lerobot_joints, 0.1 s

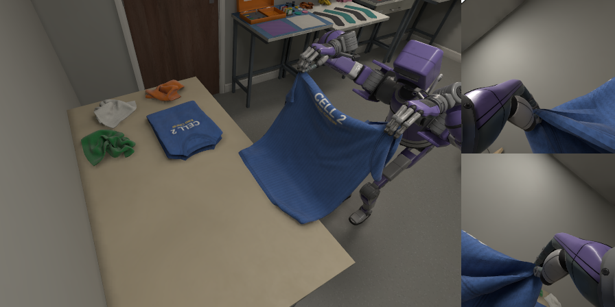R joints 153 51 -70 110 -131 77 -122, 613 -179 1181, 71 1 -71, 71 0 71, 0, tips 15 46 121, 19 58 125, 5 59 126, -13 53 122. L joints 151 54 -66 109 50 -76 53, 614 208 1182, 71 0 -71, -71 0 -71, 0, tips 14 -46 121, 16 -61 126, 3 -57 124, -13 -53 122. Torso joints 222. Base. Camera 1316 492 1697, -34 -59 -73, -88 48 2
{"right_j1.pos": 153.3, "right_j2.pos": 50.7, "right_j3.pos": -69.8, "right_j4.pos": 110.1, "right_j5.pos": -131.5, "right_j6.pos": 77.4, "right_j7.pos": -122.0, "right_grip.pos": 0, "right_thumb_x.pos": 15.3, "right_thumb_y.pos": 46.2, "right_thumb_z.pos": 120.7, "right_index_x.pos": 19.2, "right_index_y.pos": 58.4, "right_index_z.pos": 125.1, "right_middle_x.pos": 4.6, "right_middle_y.pos": 58.6, "right_middle_z.pos": 125.9, "right_ring_x.pos": -12.7, "right_ring_y.pos": 52.7, "right_ring_z.pos": 121.9, "left_j1.pos": 150.6, "left_j2.pos": 54.1, "left_j3.pos": -66.2, "left_j4.pos": 109.4, "left_j5.pos": 49.8, "left_j6.pos": -75.6, "left_j7.pos": 53.2, "left_grip.pos": 0, "left_thumb_x.pos": 14.3, "left_thumb_y.pos": -46.4, "left_thumb_z.pos": 120.9, "left_index_x.pos": 16.1, "left_index_y.pos": -60.6, "left_index_z.pos": 125.5, "left_middle_x.pos": 3.0, "left_middle_y.pos": -56.9, "left_middle_z.pos": 124.3, "left_ring_x.pos": -12.8, "left_ring_y.pos": -52.8, "left_ring_z.pos": 121.7, "t1.pos": 221.9, "forward.pos": 0.0, "left.pos": 0.0, "turn_left.pos": 0.0}

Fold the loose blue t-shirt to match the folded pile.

{"right_j1.pos": 153.3, "right_j2.pos": 50.7, "right_j3.pos": -69.8, "right_j4.pos": 110.2, "right_j5.pos": -131.5, "right_j6.pos": 77.4, "right_j7.pos": -122.0, "right_grip.pos": 0, "right_thumb_x.pos": 19.6, "right_thumb_y.pos": 71.9, "right_thumb_z.pos": 106.4, "right_index_x.pos": 19.7, "right_index_y.pos": 37.0, "right_index_z.pos": 115.1, "right_middle_x.pos": 4.9, "right_middle_y.pos": 46.0, "right_middle_z.pos": 119.6, "right_ring_x.pos": -12.7, "right_ring_y.pos": 52.6, "right_ring_z.pos": 121.9, "left_j1.pos": 150.6, "left_j2.pos": 54.1, "left_j3.pos": -66.2, "left_j4.pos": 109.4, "left_j5.pos": 49.8, "left_j6.pos": -75.6, "left_j7.pos": 53.2, "left_grip.pos": 0, "left_thumb_x.pos": 19.4, "left_thumb_y.pos": -73.3, "left_thumb_z.pos": 105.1, "left_index_x.pos": 20.2, "left_index_y.pos": -36.1, "left_index_z.pos": 115.2, "left_middle_x.pos": 4.2, "left_middle_y.pos": -48.5, "left_middle_z.pos": 120.0, "left_ring_x.pos": -12.8, "left_ring_y.pos": -53.7, "left_ring_z.pos": 121.7, "t1.pos": 222.0, "forward.pos": 0.2, "left.pos": 0.0, "turn_left.pos": 0.0}
